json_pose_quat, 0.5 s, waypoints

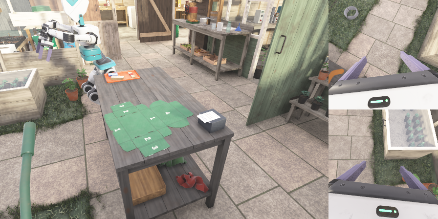R 514 -189 140, 46 -19 -87, -37 -93 0, 128. L 514 186 141, 47 19 -87, 37 -93 0, 128. Base. Camera 578 2248 689, -48 -69 -54, -82 57 1
{"right": {"position": [0.514, -0.189, 0.140], "rotation": [0.049, 0.948, -0.184, 0.253], "gripper": 0.128}, "left": {"position": [0.514, 0.186, 0.141], "rotation": [0.050, -0.948, -0.182, -0.255], "gripper": 0.128}, "base": [0.000, 0.000, 0.000]}

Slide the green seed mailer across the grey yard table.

{"left": {"position": [0.514, 0.187, 0.141]}, "base": [0.123, 0.011, 0.172]}
